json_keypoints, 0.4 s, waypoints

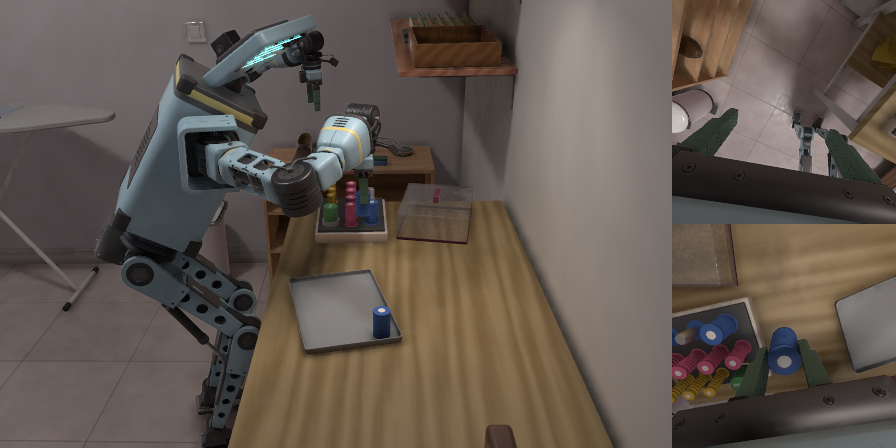R 434 -333 168, 0 0 -100, -23 -97 0, 36. L 437 345 245, 1 0 -100, 0 -100 0, 110. Base. Camera 37 -1865 828, 19 89 -42, 98 -22 -3
{"right": {"points": [433.7, -332.9, 288.4, 440.3, -305.9, 168.3, 427.4, -360.9, 168.5]}, "left": {"points": [435.4, 345.1, 364.5, 436.5, 279.7, 244.8, 436.6, 409.7, 244.3]}, "base": [0.0, 0.0, 0.000]}

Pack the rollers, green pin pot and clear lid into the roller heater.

{"right": {"points": [486.5, -186.2, 288.3, 492.1, -163.1, 168.4, 481.5, -208.7, 168.2]}, "left": {"points": [435.4, 345.4, 364.5, 436.5, 279.8, 244.8, 436.6, 409.8, 244.2]}, "base": [0.0, 0.1, 0.000]}
